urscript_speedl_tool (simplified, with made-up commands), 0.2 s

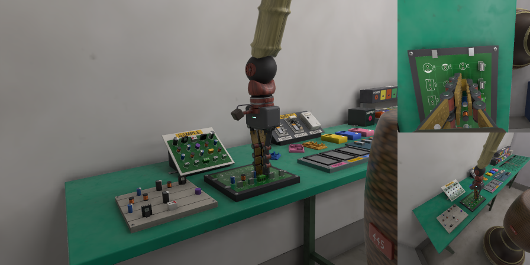R 167 272 759, 0 100 0, 44 0 -90, 7. Base. Camera 1111, -1 20 98, 100 7 0

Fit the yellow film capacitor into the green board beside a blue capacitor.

speedl(in_tool([-0.002, -0.001, -0.001, 0.00, 0.00, 0.00]), a=5)
rq_move(222)
set_base([0.000, 0.000, 0.00])
